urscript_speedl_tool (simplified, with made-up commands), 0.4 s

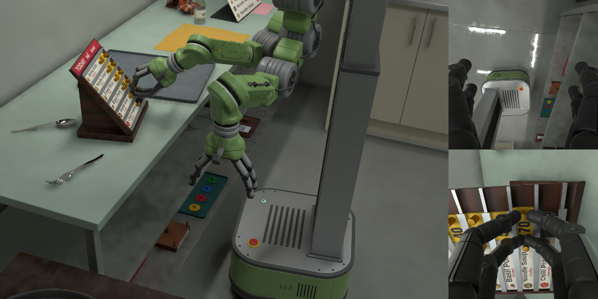R -245 835 1579, -78 61 11, 60 79 -9, 5, tips 18 -9 146, 18 11 146, -18 6 146, -18 -4 146. L 32 837 1105, 0 100 0, -96 0 28, 126, tips 18 74 147, 18 -74 147, -18 -74 147, -18 74 147. Base. Camera 927, 2 56 83, 100 -4 0

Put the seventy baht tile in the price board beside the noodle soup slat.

right: speedl(in_tool([-0.008, -0.001, 0.000, 0.00, 0.00, 0.00]), a=5)
right: rq_move(255)
right: set_thumb([0.000, 0.000, 0.000])
right: set_index([0.000, 0.000, 0.000])
right: set_middle([0.000, 0.000, 0.000])
right: set_ring([0.000, 0.000, 0.000])
left: speedl(in_tool([0.000, 0.000, 0.000, 0.00, 0.00, 0.00]), a=5)
left: rq_move(0)
left: set_thumb([0.000, 0.000, 0.000])
left: set_index([0.000, 0.000, 0.000])
left: set_middle([0.000, 0.000, 0.000])
left: set_ring([0.000, 0.000, 0.000])
set_base([0.000, 0.000, 0.000])
